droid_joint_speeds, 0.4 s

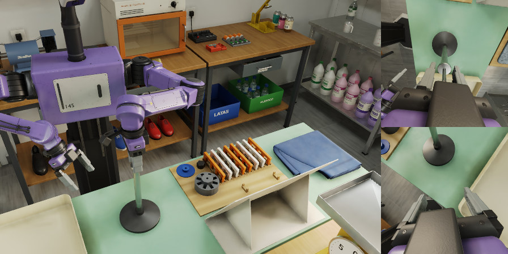R joints 125 46 45 140 51 41 -136, 390 -61 130, 35 44 -83, 78 -62 -1, 94. L joints 94 31 105 89 -37 -135 -158, 523 114 268, 0 0 -100, 100 5 0, 44. Torso joints 822. Base. Camera 1311 -13 1006, -74 29 -60, 34 94 3

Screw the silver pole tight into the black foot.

[0.00, 0.00, 0.00, 0.00, -0.01, 0.00, 0.00, 0.00, 0.19, 0.03, -0.22, -0.01, 0.03, 0.20, 0.89, 0.54, 0.001, 0.000, 0.000, 0.000]
